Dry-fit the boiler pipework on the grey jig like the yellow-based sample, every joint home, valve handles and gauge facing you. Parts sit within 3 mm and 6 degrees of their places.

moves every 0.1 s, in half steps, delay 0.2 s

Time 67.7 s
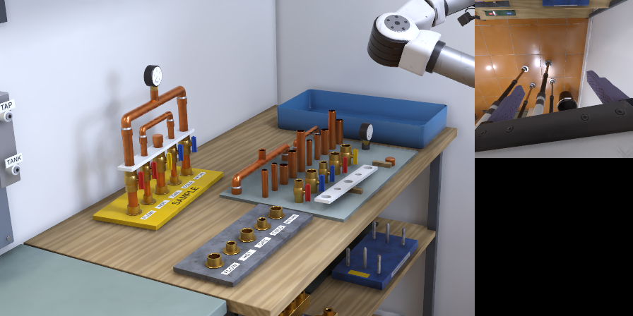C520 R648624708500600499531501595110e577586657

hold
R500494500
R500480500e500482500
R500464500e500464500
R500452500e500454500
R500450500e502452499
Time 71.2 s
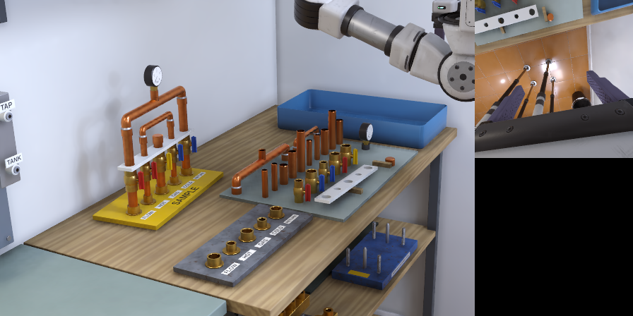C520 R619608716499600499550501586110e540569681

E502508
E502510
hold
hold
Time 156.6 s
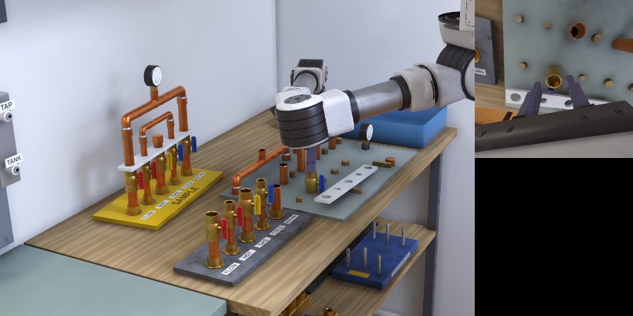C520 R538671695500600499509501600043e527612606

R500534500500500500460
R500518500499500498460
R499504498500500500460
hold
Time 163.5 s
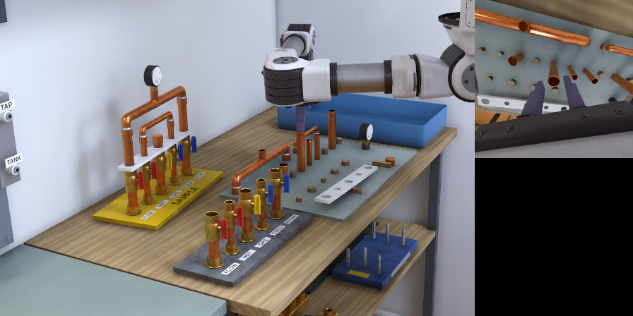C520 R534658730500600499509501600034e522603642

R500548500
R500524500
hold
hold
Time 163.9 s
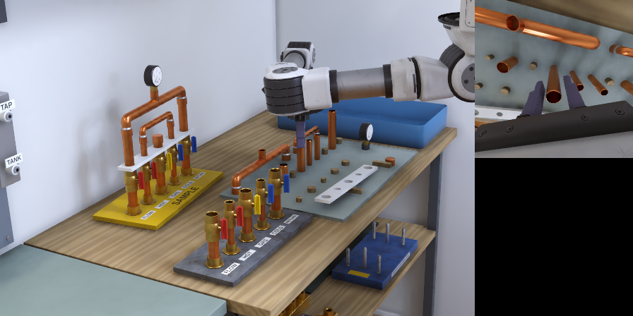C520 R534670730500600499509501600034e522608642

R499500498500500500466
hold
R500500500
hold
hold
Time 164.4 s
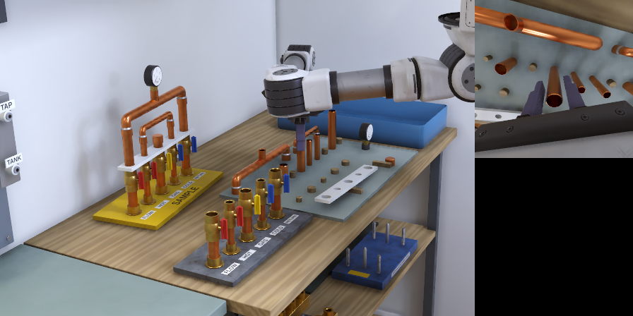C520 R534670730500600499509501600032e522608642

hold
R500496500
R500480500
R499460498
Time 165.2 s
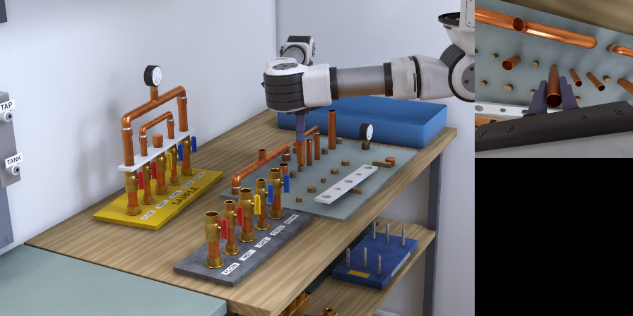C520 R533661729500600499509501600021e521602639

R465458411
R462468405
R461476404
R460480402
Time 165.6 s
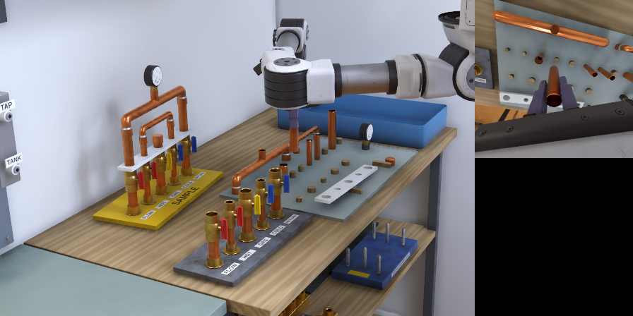C520 R527650712500600500509500600021e522598620

R460482402
R460482402e530500413
R460484402e532502418
R460484402e536500420
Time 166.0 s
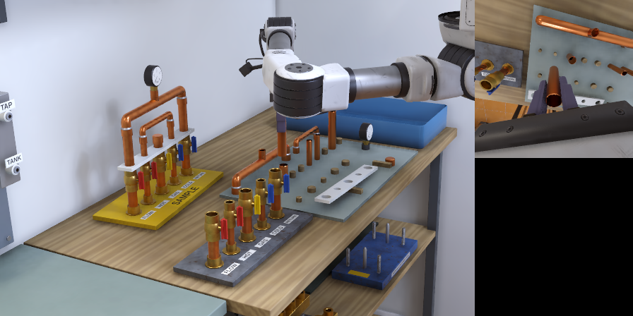C520 R518645691500600500509500600021e528597600

R460482402
R460482402e544474429
R460482402e548460431
R460484402e550474435
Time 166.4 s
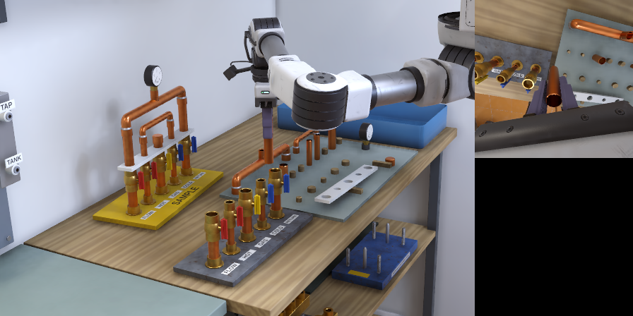C520 R510642670501600500509500600021e537595583

R460484402
R460484402
R460482402
R460482402
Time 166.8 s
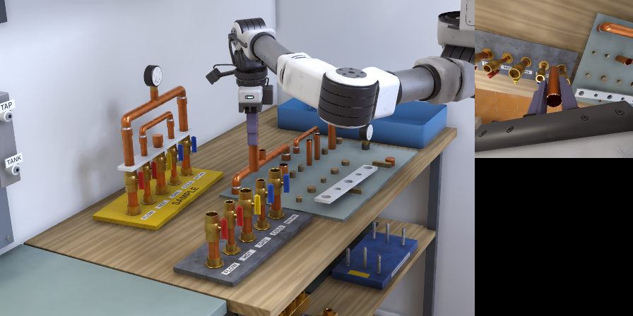C520 R502638649501600500509500600021e547592571

R460482402
R460484402
R460488402e531470478
R460492402e531466481
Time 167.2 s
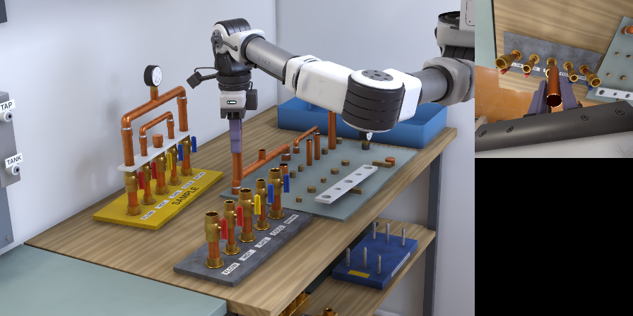C520 R492634625501600500509500600021e555591563

R461498407
R466508418
R478518448
R490526474
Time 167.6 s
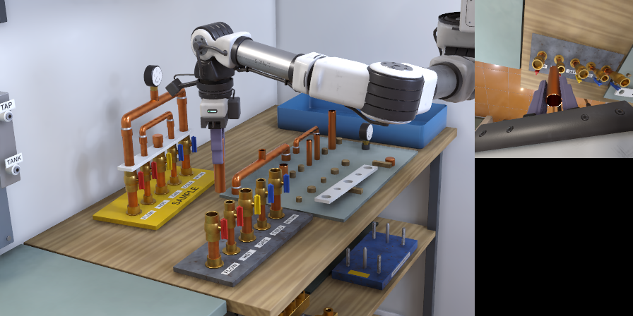C520 R485633607501600501509499600021e561587560

R496518493
R499506498
hold
hold
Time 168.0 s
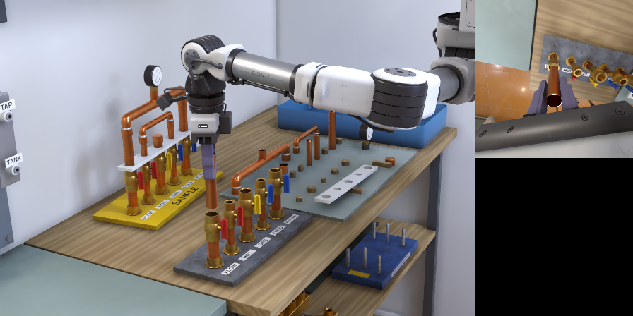C520 R483637602501600500509500600021e561589559

R500510500
R500518500
R500518500
R501514502
R501514502
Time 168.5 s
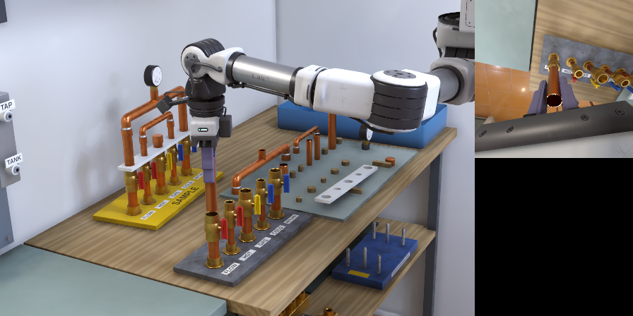C520 R483640601501600500509500600021e561591559

R500516500
R500520500
R500522500
hold
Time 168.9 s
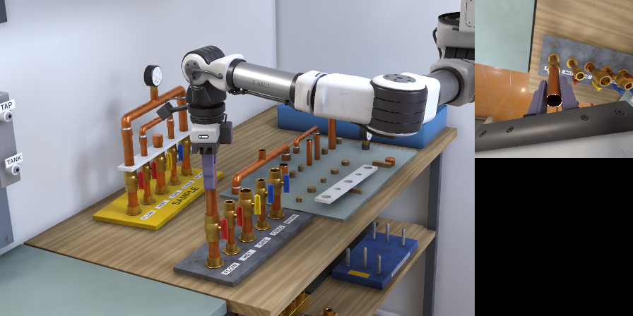C520 R483644602501600500509500600021e561592559

hold
R498506501500500500514
hold
hold
hold
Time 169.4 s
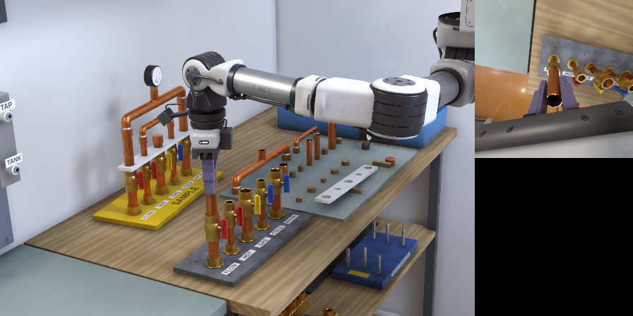C520 R483645602501600500509500600021e561593559

hold
hold
R502494499
R502476499
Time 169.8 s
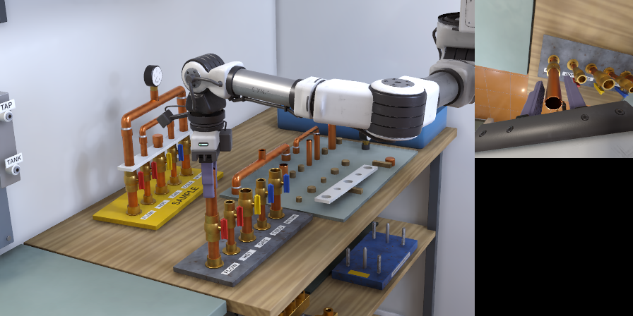C520 R483646602501600500509500600035e561593559

R500454500
R503432503
R506418510
R511418525
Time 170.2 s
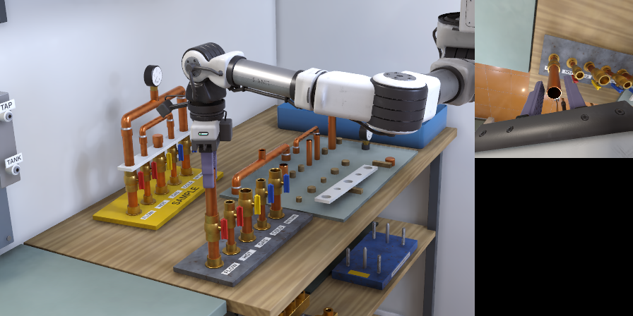C520 R484634602501600500509500600035e561589559

R517426544500500500492
R524448561
R531470574
R536494586
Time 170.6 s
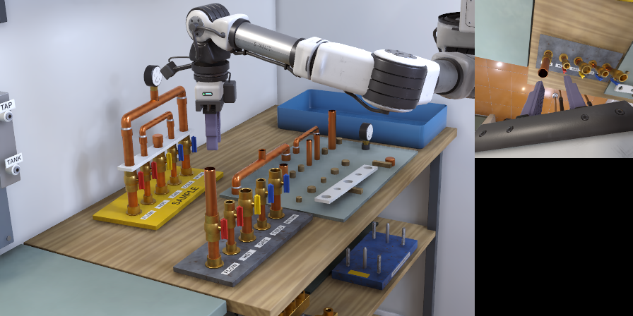C520 R488621612500600500509500600027e560580562

R541512595
R543526598
R542532596
R542536596
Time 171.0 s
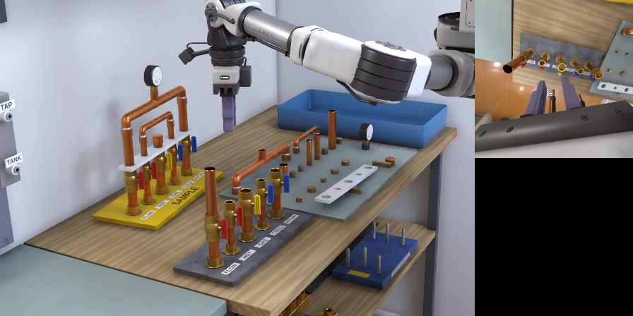C520 R495623630500600499509501600027e555579566

R540536598
R541536595
R541534595
R541534595
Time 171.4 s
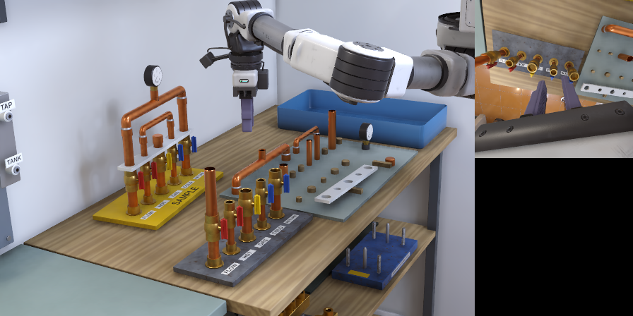C520 R503630651500600499509501600027e547581573

R541534595502500499500
R541536595
R539536596
R541536595
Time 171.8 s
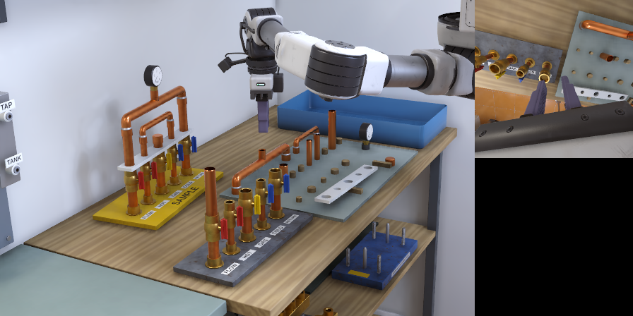C520 R512638672501600499509501600027e537582586

R542534596
R542534596
R541534595500500500500
R539534593
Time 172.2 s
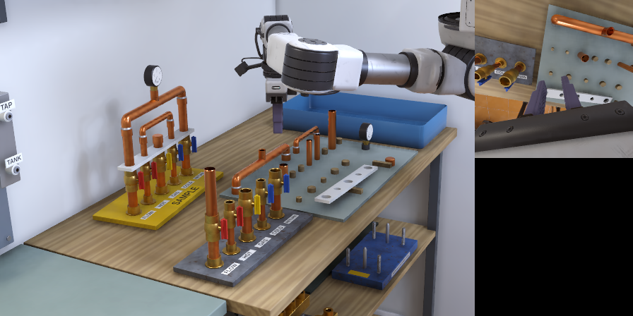C520 R521646695500600499509501600027e527584603

R539534596
R539534596
R541534595
R541536595
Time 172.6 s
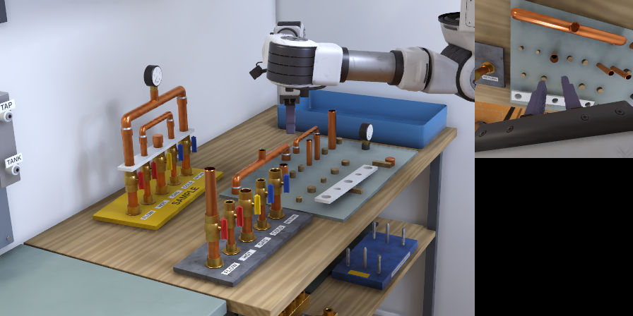C520 R528653713500600499509501600027e522587624

R539536593
R537538587
R532538579
R522534552
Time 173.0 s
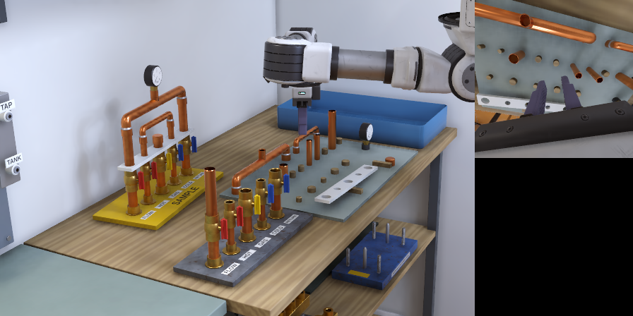C520 R537662735500600498509502600027e522592646

R511528528
R502516509
hold
hold
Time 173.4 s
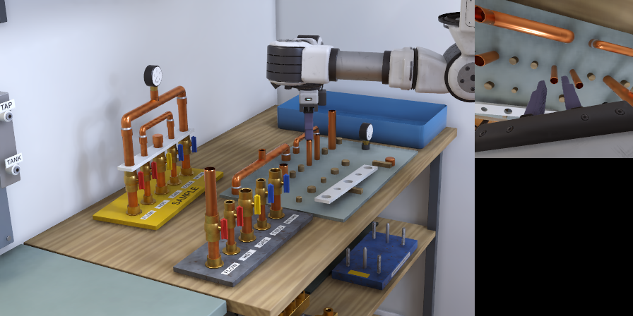C520 R540667741500600499509501600027e523595654

hold
R500526500
R500552500
R501554502
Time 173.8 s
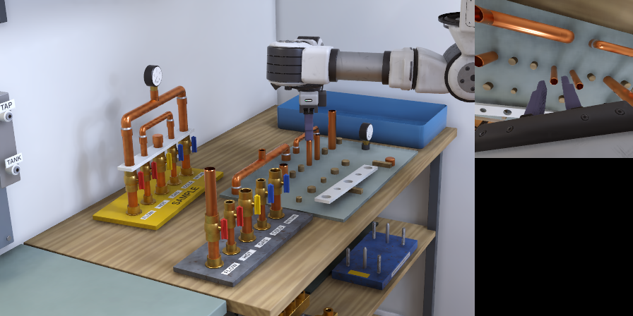C520 R540669741500600499509501600027e523596654

R500538500
R500520500
hold
hold
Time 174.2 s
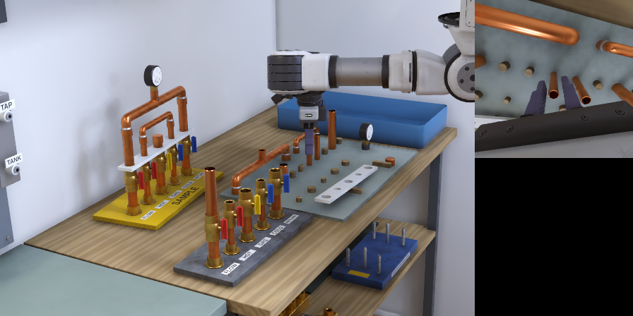C520 R540678741500600499509501600027e524601655

R500498500500500500473
hold
hold
hold
hold
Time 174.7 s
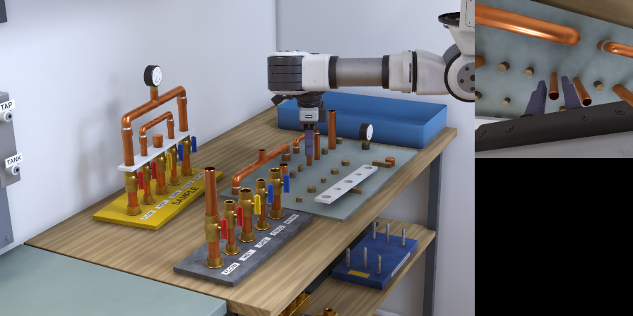C520 R540678741500600499509501600014e524601655

hold
R500498500
R500480500e499494496
R499458498e498488491
R494440484e494474481
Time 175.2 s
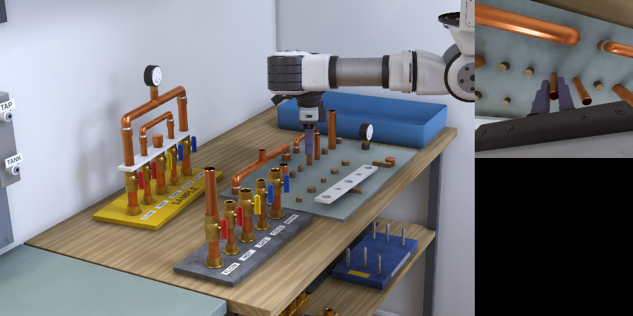C520 R540676741500600499509501600014e524600654

R488432468
R478434442
R468444419
R462458405
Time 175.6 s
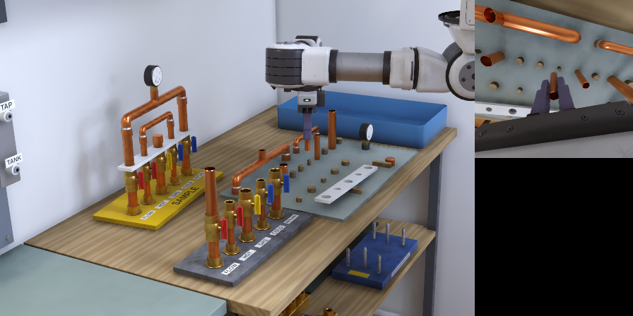C520 R537663734500600499509501600014e522593646

R458468401
R458476398
R458480398
R458482398
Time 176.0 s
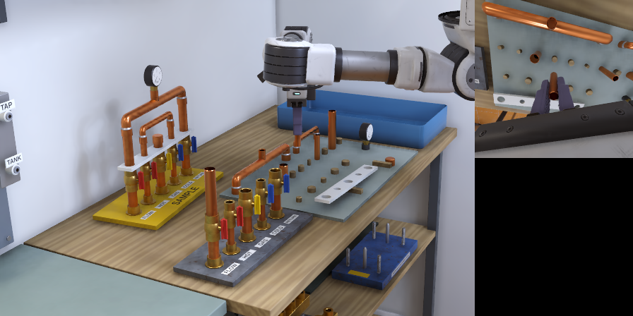C520 R529655713500600499509501600014e522588624

R458482398
R458482398
R458482398
R458482398
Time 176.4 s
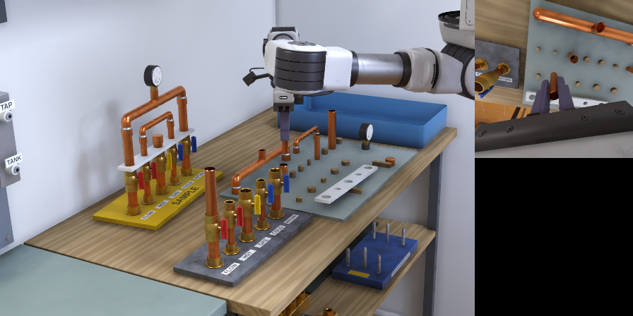C520 R519650688500600500509500600014e528586601

R458482398e547500414
R458482398
R458482398
R457482397
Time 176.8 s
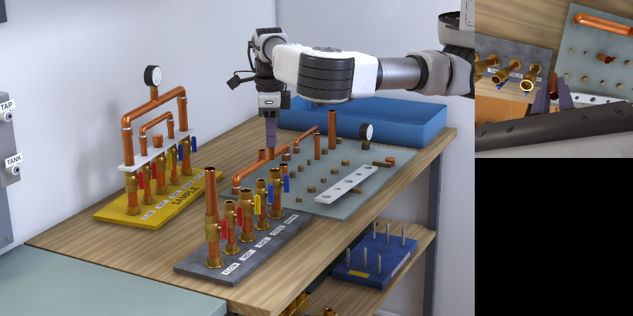C520 R510646666501600500509500600014e538585583

R457482397
R457482397
R458484398
R458486398
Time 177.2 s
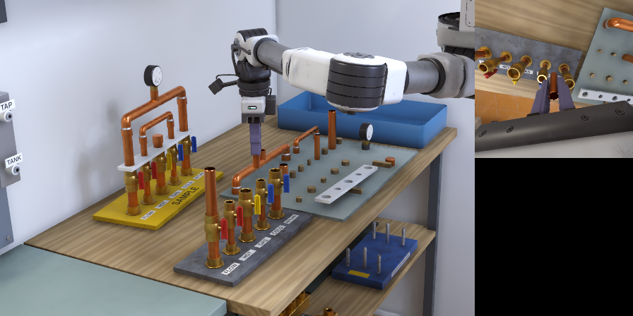C520 R502642643501600500509500600014e549585569

R458488398
R460496402
R463506413
R475520442
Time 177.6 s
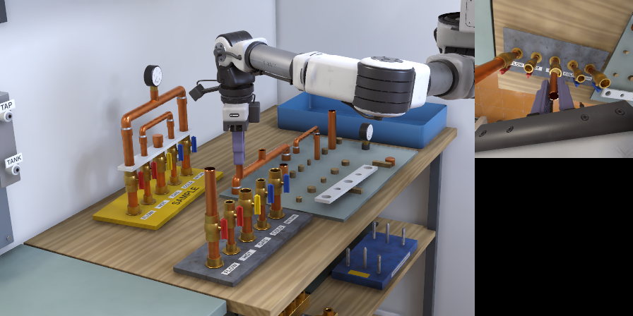C520 R494641622501600500509500600014e559585562

R488526471
R495520491
hold
hold
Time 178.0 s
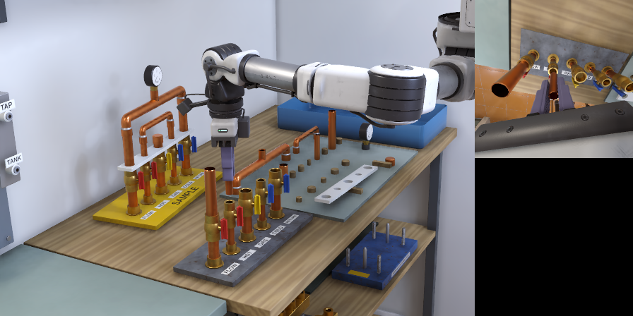C520 R491645616501600500509500600014e561588560

hold
R500508500
R500516500
R501518502
R501516502
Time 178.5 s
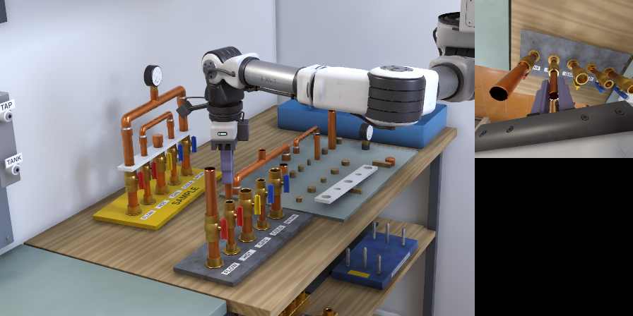C520 R491647616501600500509500600014e561588560

R500516500
R500518500
R500520500
R500520500
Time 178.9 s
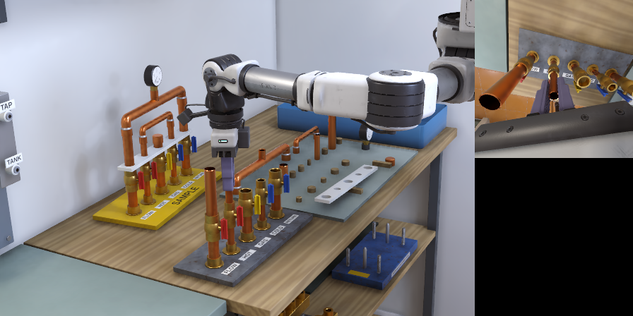C520 R491650616501600500509500600014e560590560

R500512500
hold
hold
R500506500500500500514
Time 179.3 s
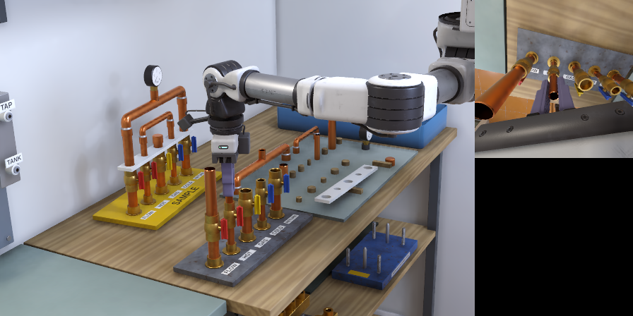C520 R491652616501600500509500600014e560591560

hold
hold
hold
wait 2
R500486500
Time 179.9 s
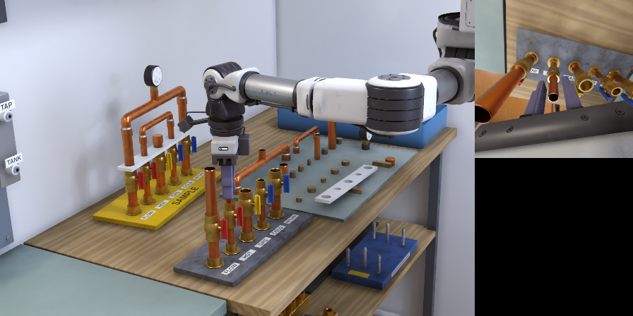C520 R491653616501600500509500600028e560591560

R500464500
R503444503
R504430510
R510432526
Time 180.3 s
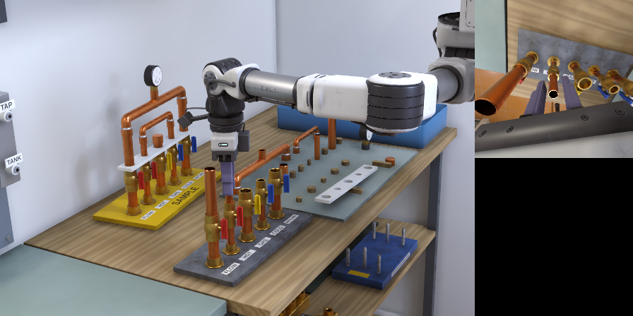C520 R491648616501600500509500600028e561588560

R515448548
R524472572500500500506
R530496591
R533516599
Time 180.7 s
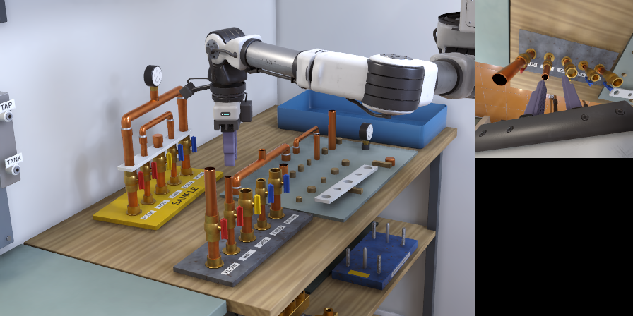C520 R494635626501600499509500600028e558582563

R535532600
R535540600
R533542599
R535542597
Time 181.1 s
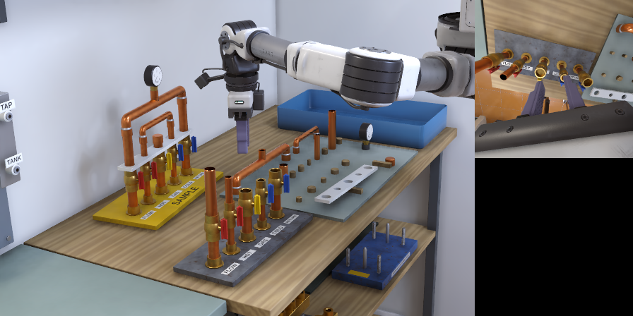C520 R501641647500600499509501600034e548583571

R533542596
R533542596
R532542597
R533542599
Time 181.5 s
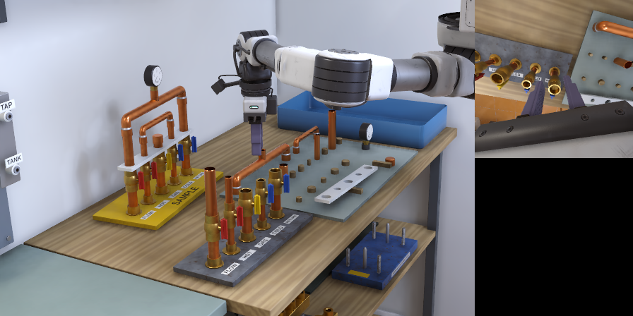C520 R508650668500600499509501600034e537586584

R533542599e457528578
R533542596
R532544594
R531544593
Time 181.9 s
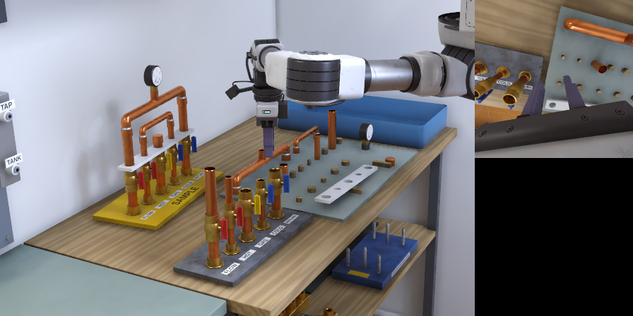C520 R514658687500600499508501600034e527591601

R530544588
R524542570
R514536541
R506524516
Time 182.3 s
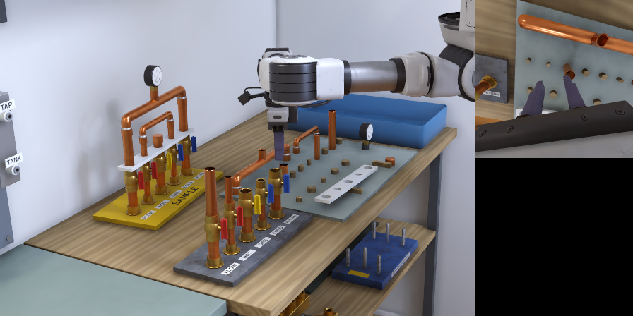C520 R521669708500600498509502600034e522596619

R501510504
hold
hold
hold
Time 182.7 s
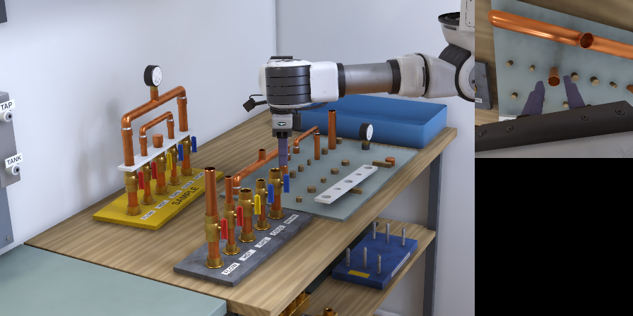C520 R522672710500600499509501600034e522598622

R500520500
R500540500
R500544500
R500532500
